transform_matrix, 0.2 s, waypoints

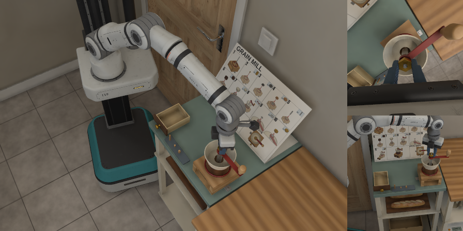R 661 313 209, 0 0 -100, 97 -26 0, 26. Base. Camera 1183 -17 1224, -56 17 -81, 28 96 0
matrix: 0.258 0.966 -0.002 0.661 0.966 -0.258 0.003 0.313 0.002 -0.003 -1.000 0.209; gripper: 0.026
base: 0.000 0.000 0.000

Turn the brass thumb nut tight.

matrix: 0.373 0.928 -0.004 0.661 0.928 -0.373 -0.001 0.313 -0.002 -0.003 -1.000 0.209; gripper: 0.000
base: -0.001 0.000 0.000
